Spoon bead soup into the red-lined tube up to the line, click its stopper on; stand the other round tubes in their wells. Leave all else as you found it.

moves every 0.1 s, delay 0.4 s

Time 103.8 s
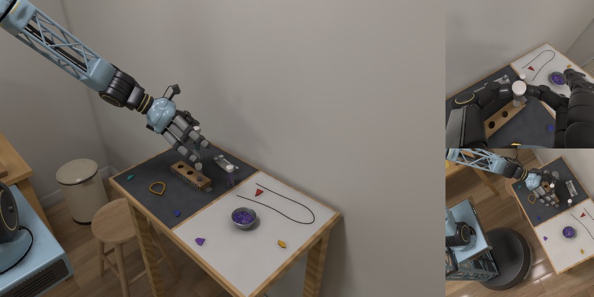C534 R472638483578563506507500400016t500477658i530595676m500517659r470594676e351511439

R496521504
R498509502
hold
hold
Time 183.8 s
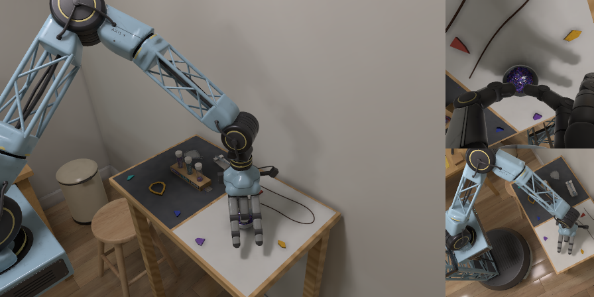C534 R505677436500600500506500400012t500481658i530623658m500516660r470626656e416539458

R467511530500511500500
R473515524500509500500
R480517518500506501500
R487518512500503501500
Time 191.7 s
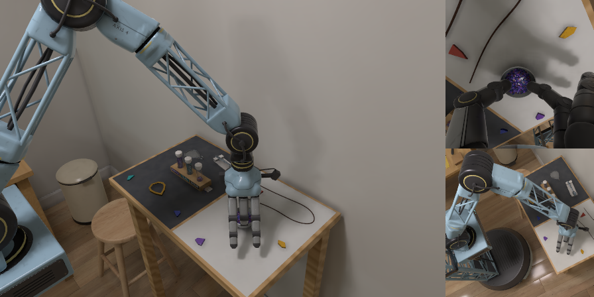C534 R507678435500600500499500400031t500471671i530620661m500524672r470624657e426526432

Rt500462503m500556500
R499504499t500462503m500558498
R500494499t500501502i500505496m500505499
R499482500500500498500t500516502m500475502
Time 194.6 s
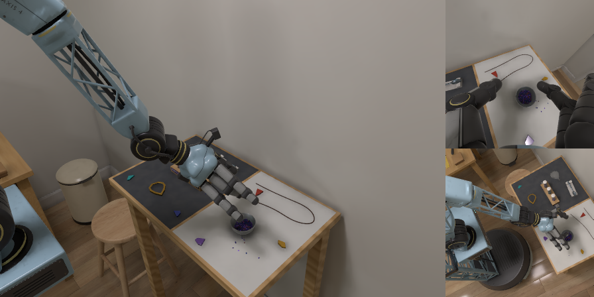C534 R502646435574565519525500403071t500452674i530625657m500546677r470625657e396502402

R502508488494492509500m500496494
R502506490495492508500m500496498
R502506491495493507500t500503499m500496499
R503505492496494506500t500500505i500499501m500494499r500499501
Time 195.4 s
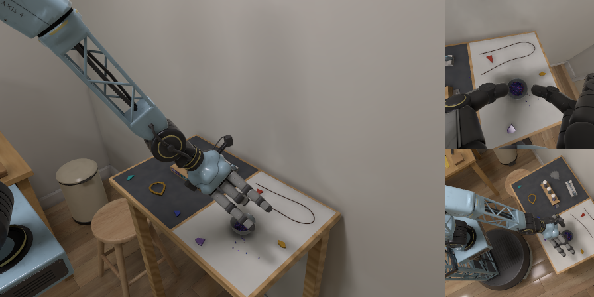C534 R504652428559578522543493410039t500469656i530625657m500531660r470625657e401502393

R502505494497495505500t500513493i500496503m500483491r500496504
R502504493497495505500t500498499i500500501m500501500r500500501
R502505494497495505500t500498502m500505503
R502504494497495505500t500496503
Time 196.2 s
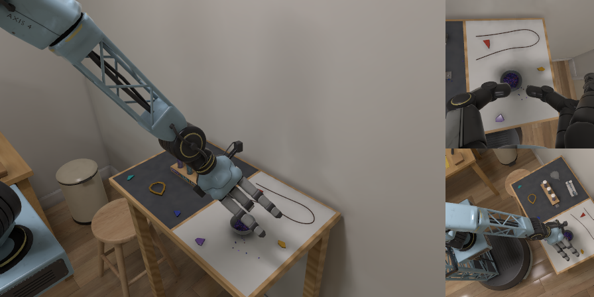C534 R505655423545587521556491417031t500470657i530624658m500525658r470624657e409504379

R505512484492487512500e527518472
R504511485492487512500e527519476
R505512484492488512500e528519482
R505512485491488512500e528519488
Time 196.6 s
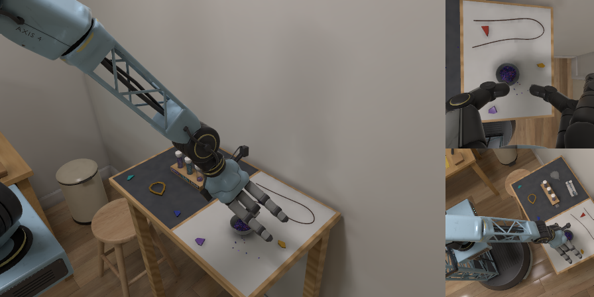C534 R506658419534592518565490425036t500469658i530624657m500528660r470624658e416508370

R505515486491488512500e529520492
R505520486492489510500e530522496
R505525488494491508500
R504529491496495505500
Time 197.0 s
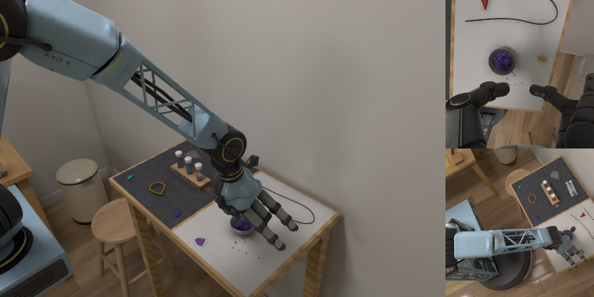C534 R508663412517598511579494439036t500469658i530624657m500528660r470623658e426515361

R503529494498498502500
R502528496
R502523498
R502516499
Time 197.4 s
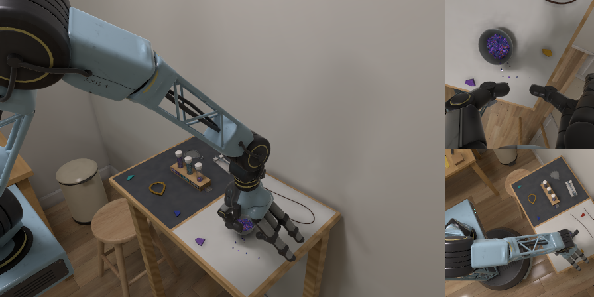C534 R510671407502600502588499452036t500469658i530624657m500528660r470623658e438523359

R501511500
R500507500e504505498
R500507500
R500506499
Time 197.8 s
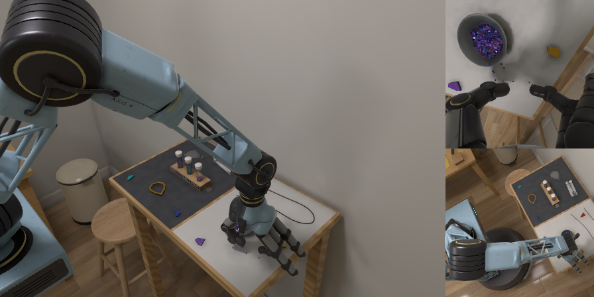C534 R511682405500600500589500454036t500469658i530624657m500528660r470623658e446529360

R499504500
R499502500
hold
hold
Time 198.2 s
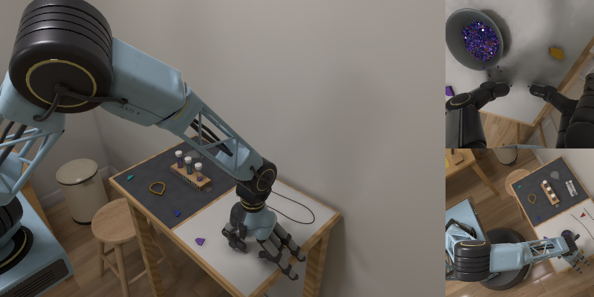C534 R511686405500600500588500453036t500469658i530624657m500528660r470623658e448532359

hold
hold
hold
R500501500t500502500m500499500
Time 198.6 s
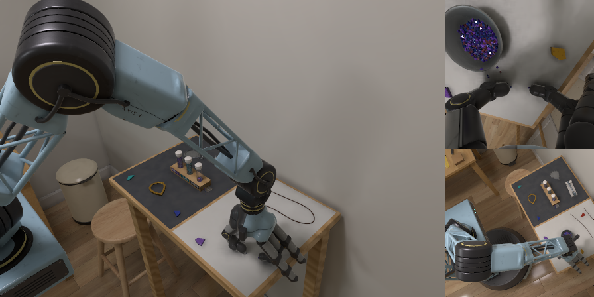C534 R511687404500600500588500453036t500469658i530624657m500528660r470623658e448532360

Rt500505500m500495500
R500501499t500509500m500492500
Rt500511500m500489500
R499501500t500503498i500498502m500494497r500500499
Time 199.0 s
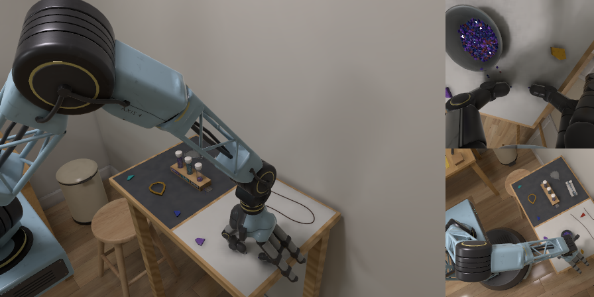C534 R511687404500600500588500453036t500469658i530624657m500528660r470623658e448532360

Rt500509495i500493506m500484492r500497502
Rt500515491m500476485r500494505
Rt500516491i500492506m500477486r500493505
Rt500514494i500492506m500484492r500494504
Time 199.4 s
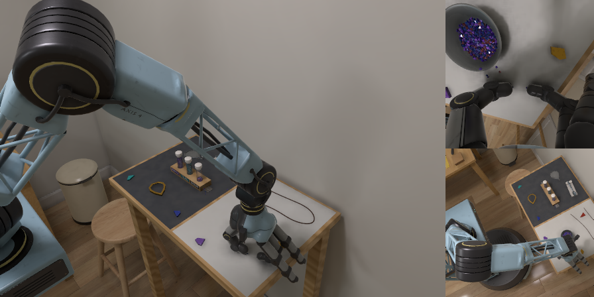C534 R511687404500600500588500453022t500476658i530624657m500522660r470623658e448532360

Rt500495505i500507494m500512509r500511491
Rt500495505r500512491
Rm500511507
hold
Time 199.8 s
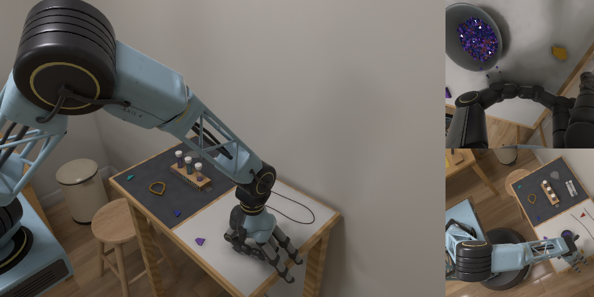C534 R511687404500600500588500453000t500486653i530618663m500505651r470614666e448532360

Rt500498501r500504496
hold
Rr500503497
Rm500502501
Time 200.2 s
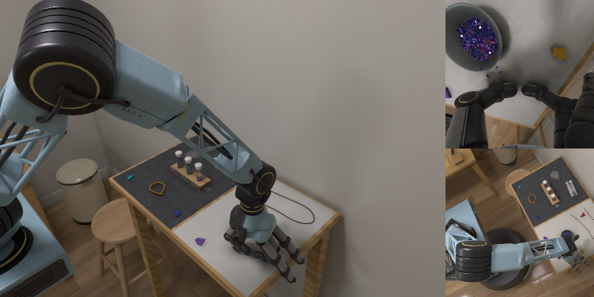C534 R511687404500600500588500453009t500483657i530623658m500515659r470620661e448532360

Rt500498501
hold
Rt500501501m500499501
R501500501t500505500m500496500
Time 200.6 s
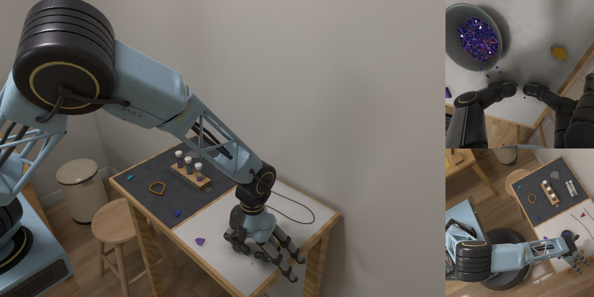C534 R511687404500600500588500453010t500482658i530624657m500516660r470624658e448532360

R501500503m500495500
Rt500505500m500495500
Rt500504500m500495500
Rt500503500m500495500
Rt500504500
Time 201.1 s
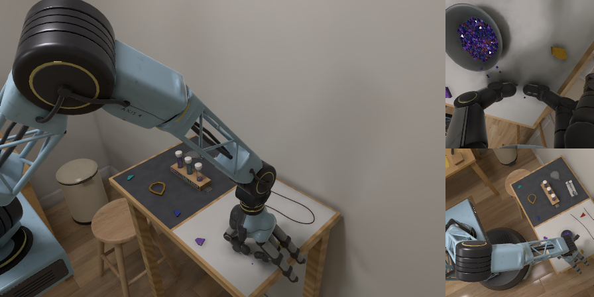C534 R511687404500600500588500453010t500482658i530624657m500515660r470624657e448532360

Rt500499500m500499500
Rt500502499i500498502m500497498r500498502
Rt500503498i500493506m500495497r500493506
Rt500503498
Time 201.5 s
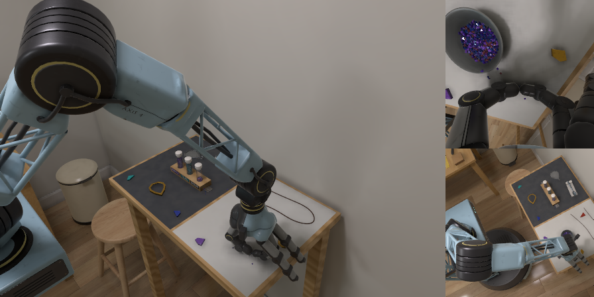C534 R511687405500600500588500453000t500487658i530624657m500509660r470624657e449532360

Ri500492506r500492506
Ri500492506r500492506
Ri500492506r500492506
Ri500492505r500492505
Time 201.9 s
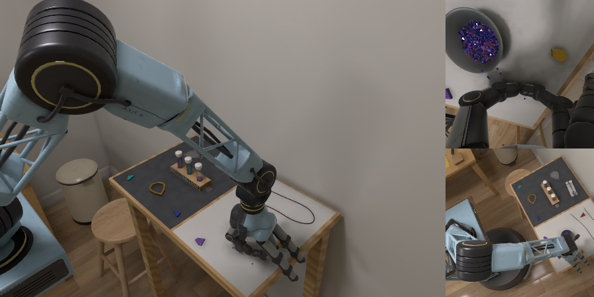C534 R511687405500600500588500453000t500488658i530623659m500508660r470623659e449532360

R500497500i500492505r500492505
R500494500i500492505r500492505
R500488501i500492505r500492504
R500483501i500492505r500494503
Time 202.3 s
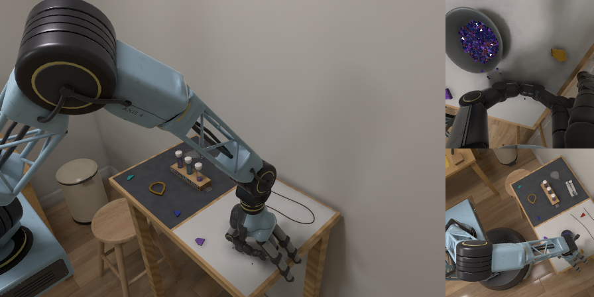C534 R511687405500600500588500453000t500489657i530614666m500508659r470613666e449532360

R500476503500500500500i500493504
R499473507500501500500i500495503
R496479520500504500500e491490509
R494490533500507500500e499495517
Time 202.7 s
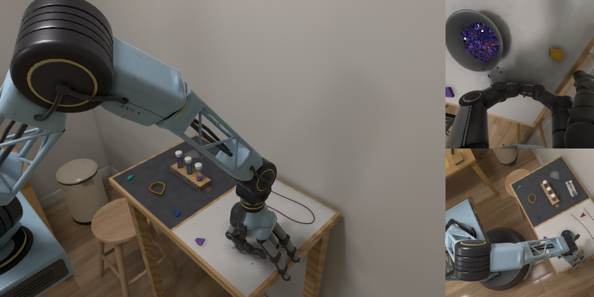C534 R511685405500600500588500453000t500489657i530608669m500507659r470604672e447531360

R492499541500508501500e504499524
R492501541500508501500e505500526
R493503534500507500500e505502523
R494506526500506500500e506503518
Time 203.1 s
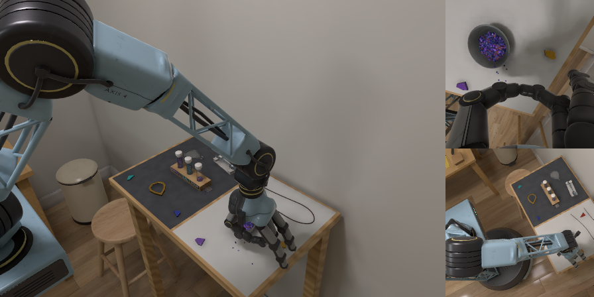C534 R511675408501600500587499451000t500489657i530601674m500507659r470600673e442526361

R496508518500504500500e506504513
R498506512500502500500e505503508
R499503506
R499501502
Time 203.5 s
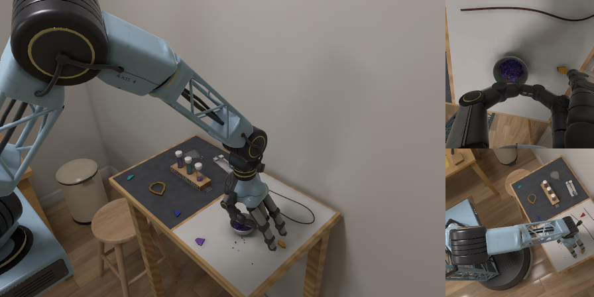C534 R507676424500600500581500442000t500489657i530600674m500507659r470600673e444526371

hold
hold
hold
hold
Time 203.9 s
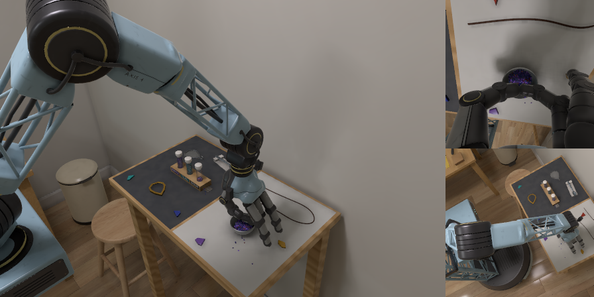C534 R506678429500600500579500439000t500489657i530600674m500507659r470600673e445527375

hold
hold
hold
hold
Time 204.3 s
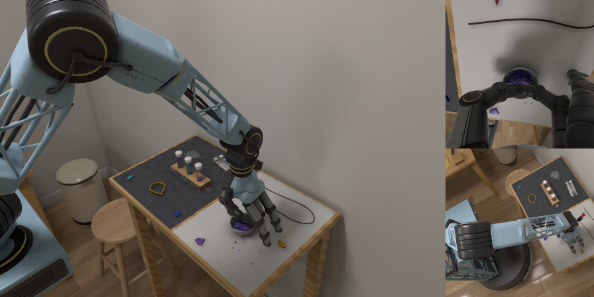C534 R506678429500600500579500439000t500489657i530600674m500507659r470600673e445527375

hold
hold
hold
hold
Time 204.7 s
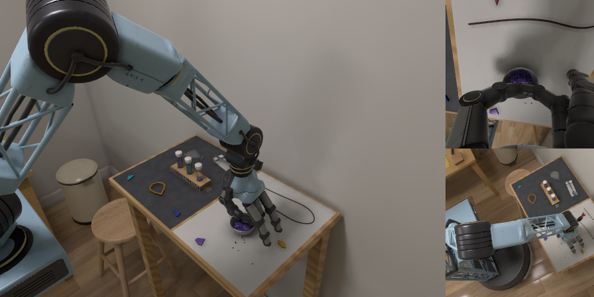C534 R506678429500600500579500439000t500489657i530600674m500507659r470600673e445527375

hold
hold
hold
hold
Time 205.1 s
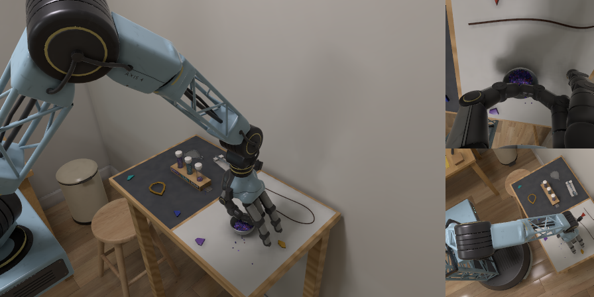C534 R506678429500600500579500439000t500489657i530600674m500507659r470600673e445527375

hold
hold
hold
hold
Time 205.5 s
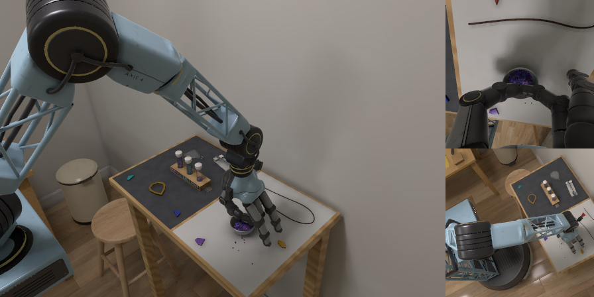C534 R506678429500600500579500439000t500489657i530600674m500507659r470600673e445527375

hold
hold
hold
hold
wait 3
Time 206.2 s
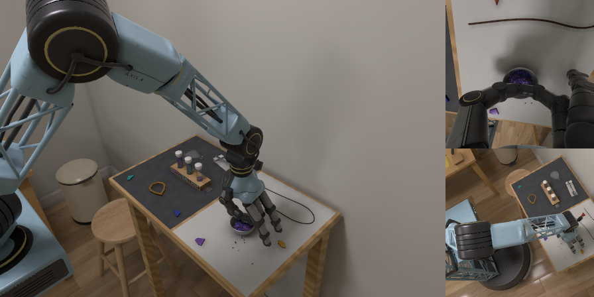C534 R506678429500600500579500439000t500489657i530600674m500507659r470600673e445527375

hold
hold
hold
hold
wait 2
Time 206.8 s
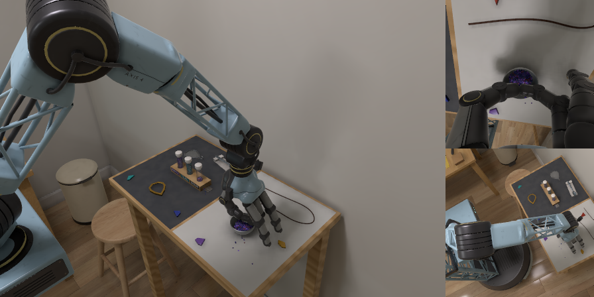C534 R506678429500600500579500439000t500489657i530600674m500507659r470600673e445527375

hold
hold
hold
hold
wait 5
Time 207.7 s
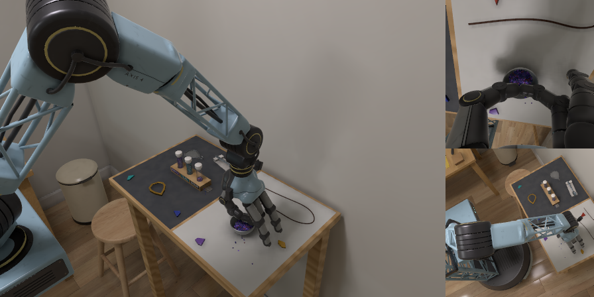C534 R506678429500600500579500439000t500489657i530600674m500507659r470600673e445527375

hold
hold
hold
hold
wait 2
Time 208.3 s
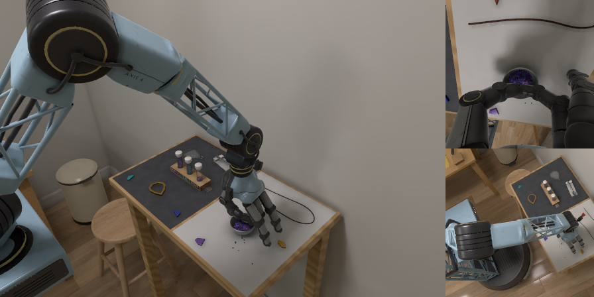C534 R506678429500600500579500439000t500489657i530600674m500507659r470600673e445527375

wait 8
Rt500501499i500502499m500497498r500502499
Rt500497500i500511493m500502500r500511494
Rt500493501i500520486m500508501r500520487
Rt500493501i500521485m500509501r500519487
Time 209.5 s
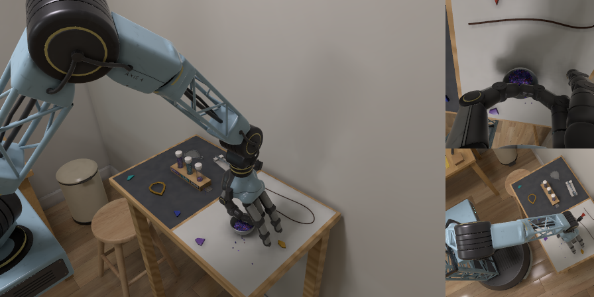C534 R506678429500600500579500439000t500489657i530600674m500507659r470600673e445527375

Ri500516488r500515489
Ri500508494
hold
Rr500501499
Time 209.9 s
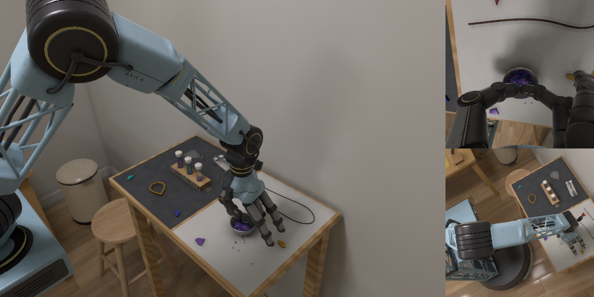C534 R506678429500600500579500439003t500485658i530613666m500511660r470613666e445527375

hold
hold
R499498498
R498495495500501500500
R494492487
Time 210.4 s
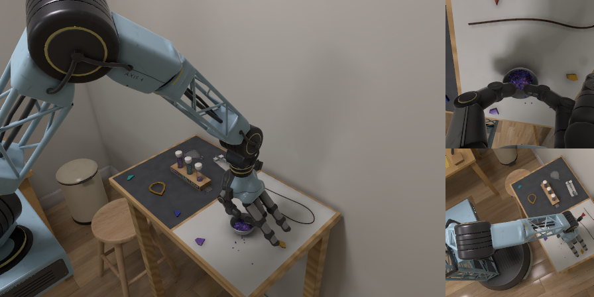C534 R506678429500600500579500439012t500481658i530625657m500517660r470624657e445527375

R489492477500502500500
R486498472500502500500
R486508474500502500500
R490517482e502503492
R495521490500501501500e509508496
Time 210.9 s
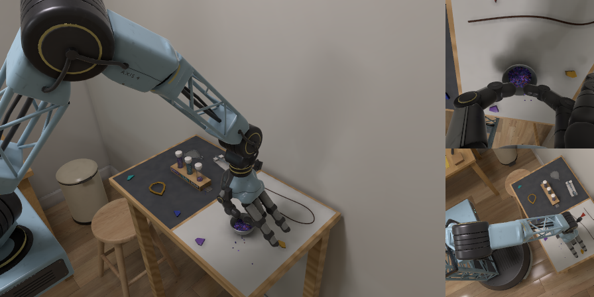C534 R505676427500600500579500438012t500481658i530625657m500517660r470625657e443525374

R498519496e511509499
R500514499e509507502
R500509500e506504502
R500507500e504503502
